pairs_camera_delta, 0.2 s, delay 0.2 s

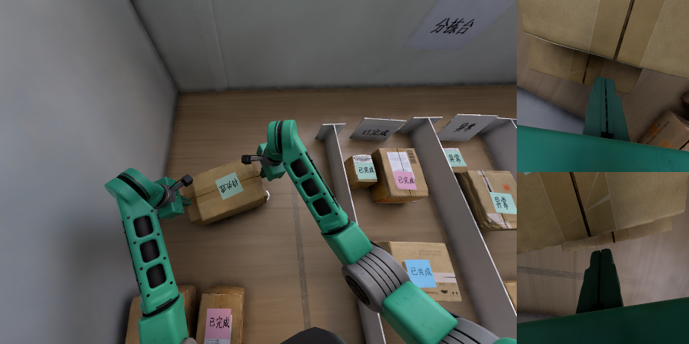R 16 15 687, -19 43 88, -36 -87 34, 0. L -242 109 649, 19 28 94, 37 87 -33, 0. Base. Camera 829, 0 -36 -93

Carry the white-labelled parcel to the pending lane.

R: position x=-27 y=+9 z=-4 rotation rx=+0.1 ry=-0.1 rz=-0.2 grip=+1 | L: position x=+28 y=-11 z=+3 | base forward=+0 left=+0 turn_left=+0.0
